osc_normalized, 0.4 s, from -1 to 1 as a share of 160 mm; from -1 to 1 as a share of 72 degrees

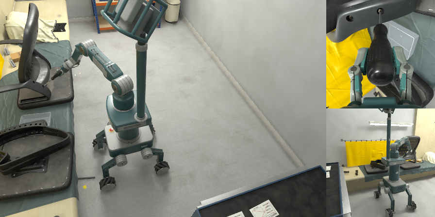R 456 -551 336, 80 -1 -60, -60 1 -80, 31. Base. Camera 192 1013 1569, -28 -59 -75, -94 33 9

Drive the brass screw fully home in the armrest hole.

[-0.005, 0.001, -0.002, -0.491, 0.004, 0.364, 1.00, 0.000, 0.000, 0.000]
